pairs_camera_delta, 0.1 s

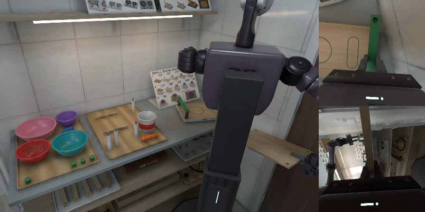R 734 276 1170, -50 -27 82, 5 94 35, 12. L 503 -48 1608, -9 66 75, 98 -7 17, 25. Base. Camera 823, 2 -88 -48

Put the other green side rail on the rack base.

R: position x=-1 y=-2 z=-1 rotation rx=+1.2 ry=-0.3 rz=+0.6 grip=-12 | L: position x=+0 y=+5 z=+3 rotation rx=-3.0 ry=+0.3 rz=-0.8 grip=-25 | base forward=+0 left=+0 turn_left=+0.0
